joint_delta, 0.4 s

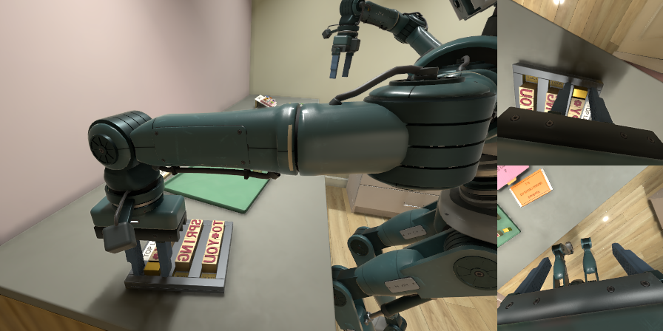R joints 128 37 -99 103 -58 97 -114, 394 -136 277, 0 0 -100, 0 -100 0, 110. L joints 78 89 -86 67 -87 82 106, 339 673 31, -1 1 -100, 79 62 0, 33. Torso joints 328. Base. Camera 60 784 338, 57 -70 -43, -77 -64 3

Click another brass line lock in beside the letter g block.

L530510545570471569471500 B500500500
